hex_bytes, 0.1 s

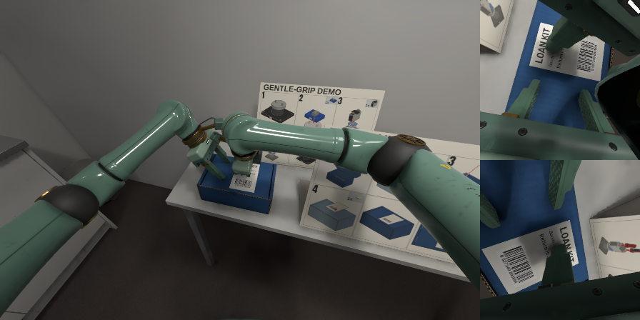R 23 411 385, 9 92 39, 22 -40 89, 0. L -52 412 380, 55 83 -10, -23 3 -97, 59. Base. Head 0 45. Camera 511, 0 70 71, 100 0 0

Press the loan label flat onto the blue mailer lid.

80179A7D9800800800FFF80080080080080080075B800800800800800
